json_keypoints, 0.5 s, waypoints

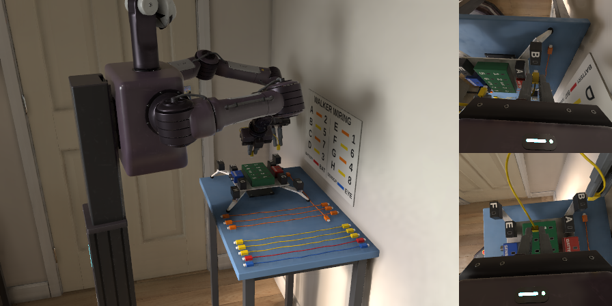R 473 203 146, 9 53 -84, 99 -16 0, 12. L 613 262 133, -10 -47 -87, 98 -21 0, 12. Base. Camera -182 -1215 789, 34 86 -38, 93 -37 -2
{"right": {"points": [462.1, 139.7, 246.7, 457.2, 205.9, 145.5, 488.7, 200.8, 145.7]}, "left": {"points": [625.2, 319.3, 238.4, 628.3, 259.1, 133.4, 597.1, 265.8, 133.5]}, "base": [0.0, 0.0, 0.000]}

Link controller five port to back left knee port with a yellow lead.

{"right": {"points": [464.5, 144.1, 224.6, 464.7, 210.1, 123.8, 484.5, 207.2, 123.9]}, "left": {"points": [622.8, 332.2, 219.9, 623.1, 266.3, 119.1, 603.3, 269.3, 119.1]}, "base": [0.6, 0.5, 0.001]}
